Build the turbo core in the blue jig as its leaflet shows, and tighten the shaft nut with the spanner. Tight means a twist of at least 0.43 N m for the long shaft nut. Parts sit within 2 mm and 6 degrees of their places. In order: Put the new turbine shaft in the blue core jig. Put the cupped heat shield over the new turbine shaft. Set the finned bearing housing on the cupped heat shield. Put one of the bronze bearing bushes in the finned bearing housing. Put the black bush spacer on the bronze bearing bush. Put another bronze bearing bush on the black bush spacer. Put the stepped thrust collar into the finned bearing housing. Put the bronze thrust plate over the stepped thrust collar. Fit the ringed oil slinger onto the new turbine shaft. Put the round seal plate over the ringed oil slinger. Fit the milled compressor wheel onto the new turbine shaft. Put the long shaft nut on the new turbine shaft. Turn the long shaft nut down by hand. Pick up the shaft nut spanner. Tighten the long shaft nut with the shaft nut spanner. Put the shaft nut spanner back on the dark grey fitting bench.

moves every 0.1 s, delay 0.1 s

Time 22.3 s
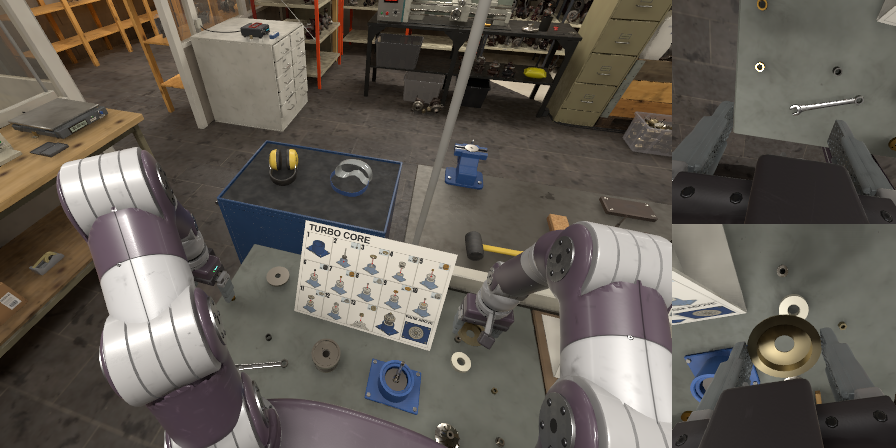C546 R582680329501600501596499472068e570563294 L423665349500600499596499472094e442552311

R452478472
R450481474
R448484477
R447490480
R447496483
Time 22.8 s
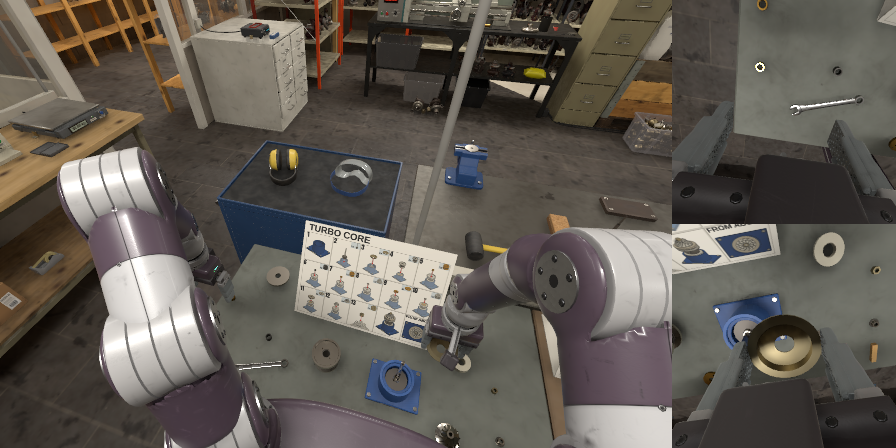C545 R557670316502600501596499472068e555551282 L423665350500600499596499472094e442552311

R458507488
R473515493
R487512497500500502500
hold
hold
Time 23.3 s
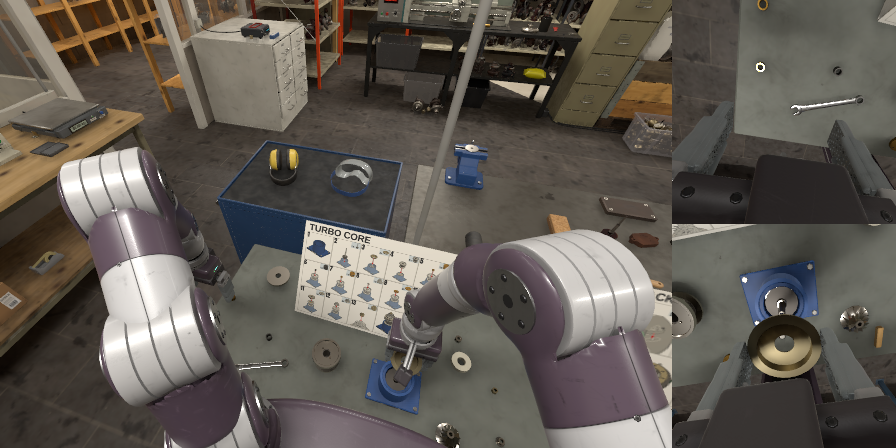C545 R539673312501600500596499472068e545553282 L423665350500600499596499472094e443552311

hold
R501503499
R501506499
R501508499
R500509499
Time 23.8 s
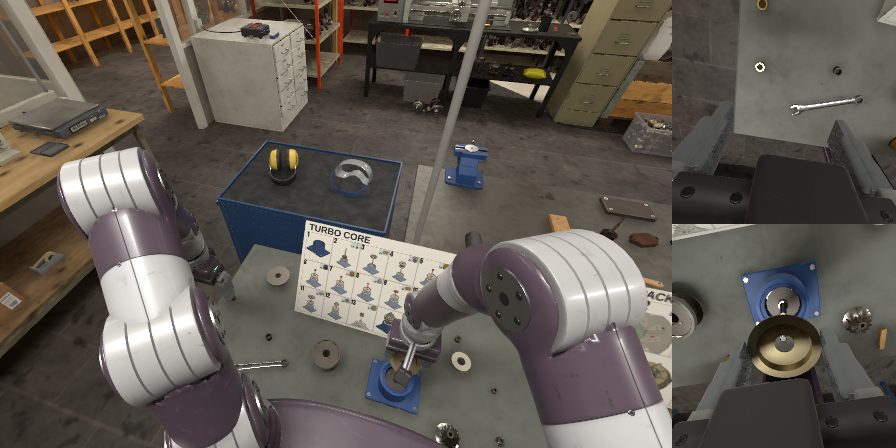C545 R539674312500600500596500472068e545554283 L423665350500600499596499472094e442552311

R500514499
R501519499
R501526499
R501530499
R501530498
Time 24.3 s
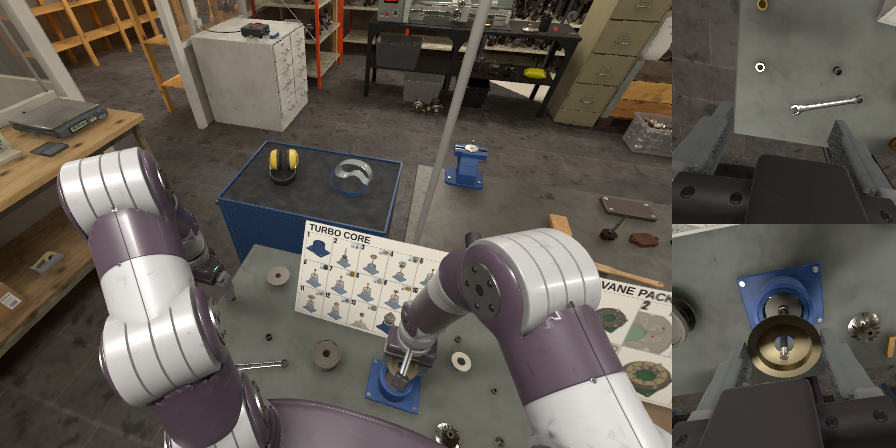C545 R539684312500600500596500472068e544560289 L423665350500600499596499472094e442552311

R501527498
R501521498
R501514499
R501508499
R500505499500500500516
